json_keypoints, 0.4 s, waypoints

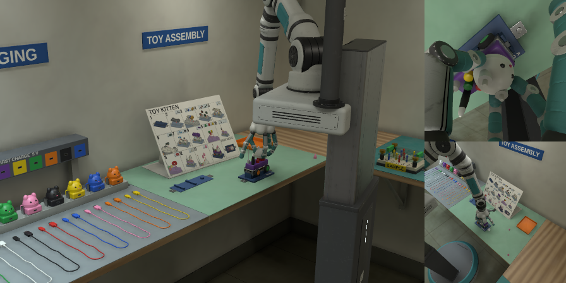R 346 -304 97, 0 0 -100, -96 28 0, 42, tips 0 -31 145, 89 -29 145, 16 23 146, -17 23 146, -90 -29 145. Base. Camera -467 1634 811, 45 -84 -30, -88 -48 0
{"arm": {"points": [346.3, -304.8, 217.0, 376.4, -313.2, 97.0, 316.6, -295.7, 97.0], "thumb": [0.0, -31.3, 145.2], "index": [89.3, -28.9, 145.3], "middle": [16.0, 22.5, 146.1], "ring": [-16.8, 23.1, 145.8], "little": [-89.6, -29.4, 145.0]}, "base": [0.0, 0.0, 0.000]}

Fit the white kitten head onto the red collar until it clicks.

{"arm": {"points": [347.3, -304.4, 207.0, 369.2, -311.1, 86.9, 323.8, -297.8, 87.2], "thumb": [0.0, 2.5, 124.3], "index": [89.0, -28.7, 145.5], "middle": [-3.8, -4.4, 125.2], "ring": [2.2, -4.8, 125.9], "little": [-89.2, -29.3, 145.1]}, "base": [0.4, 0.4, 0.000]}
